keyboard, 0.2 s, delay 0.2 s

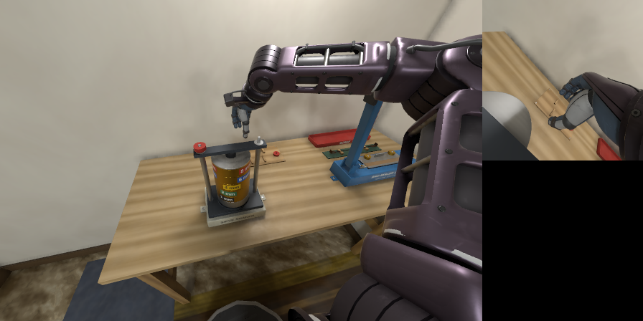R -1 254 420, 0 100 -1, -39 0 92, 47, tips 12 10 104, 18 69 105, 4 69 106, -10 69 102, -24 71 92. Base. Head -20 42. Camera 501, 0 67 74, 100 0 0

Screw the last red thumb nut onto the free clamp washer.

> d25 f29 w27 q5
